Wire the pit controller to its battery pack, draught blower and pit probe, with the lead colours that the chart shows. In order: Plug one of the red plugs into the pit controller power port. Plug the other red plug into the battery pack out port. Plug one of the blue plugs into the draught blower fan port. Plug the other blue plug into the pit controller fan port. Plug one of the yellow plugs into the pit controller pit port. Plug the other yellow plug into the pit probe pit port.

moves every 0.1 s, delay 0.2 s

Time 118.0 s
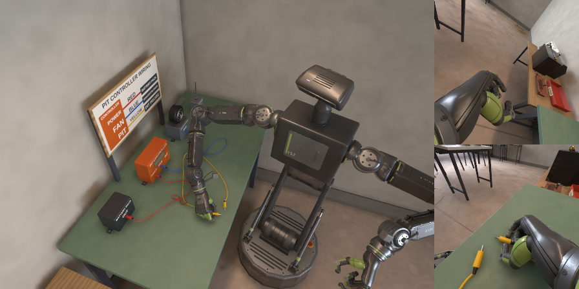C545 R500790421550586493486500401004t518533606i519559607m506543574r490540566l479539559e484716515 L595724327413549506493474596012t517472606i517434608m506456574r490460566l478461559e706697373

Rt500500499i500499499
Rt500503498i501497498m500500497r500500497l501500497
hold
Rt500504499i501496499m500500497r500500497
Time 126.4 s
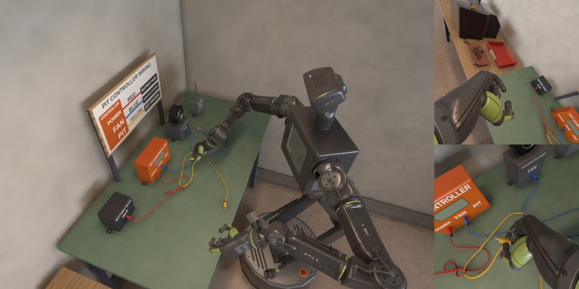C545 R473774495454572448469542585002t517534606i518557608m506545563r490543556l478542551e544728559 L503724362443549566563474573012t517472606i517434608m506456574r490460566l478461559e614697316

R492500499498517496500
R491500499498517496500
R491500499497518496500
R490500500497517497500e492515476
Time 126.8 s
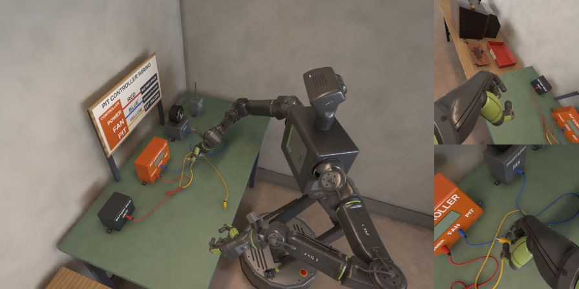C545 R468774494445574461499546589002t517534606i518557608m506545563r490543556l478542551e538731551 L503724362443549566563474573012t517472606i517434608m506456574r490460566l478461559e614697316

R485504503498515497500e494516476
R480510505499512497500t501509495e493510479
R477512508499509498500t501509496e493504483
R477512509499506499500
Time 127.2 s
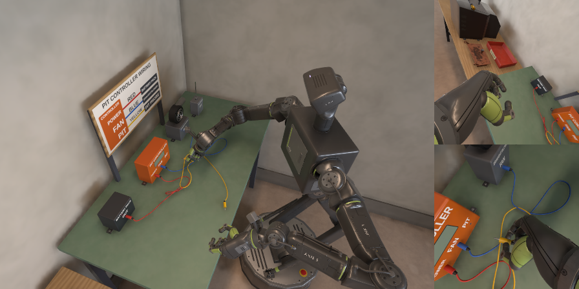C545 R463776495441576472524549584002t517534606i518557608m506545563r490543556l478542551e534737541 L503724362443549566563474573012t517472606i517434608m506456574r490460566l478461559e614697316

R483510507499503500500t502510495i502492496
R489506505500502500500t502512494i502490495
R495502503t502511494i502491495
R499500502t501508496i501493497
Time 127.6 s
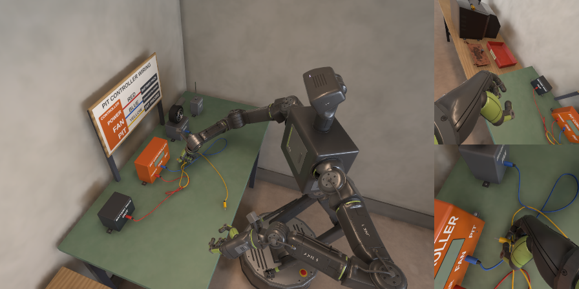C545 R453782498441577477533550580001t518535606i519557608m506545563r490543556l478542551e531738535 L502724362443549566563474573012t517472606i517434608m506456574r490460566l478461559e614696316

hold
hold
hold
hold
